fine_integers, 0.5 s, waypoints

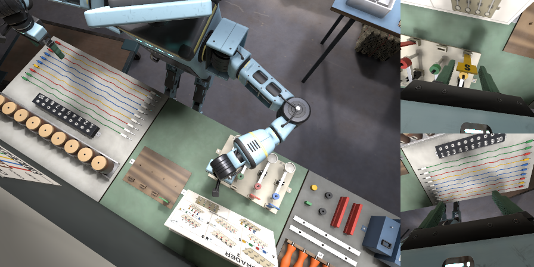R 362 -338 381, 0 0 -100, 0 -100 0, 110. L 432 444 115, 0 1 -100, -1 -100 -1, 56. Base. Camera 584 440 1107, -27 -15 -95, -48 88 0
36168,-33761,38089,-31399,-9,-16,11000,43213,44431,11509,-31313,191,20,5600,0,0,0

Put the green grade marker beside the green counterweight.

36152,-33744,38082,-31411,-19,-11,11000,45304,42790,19295,-31419,196,13,5600,-24,12,0
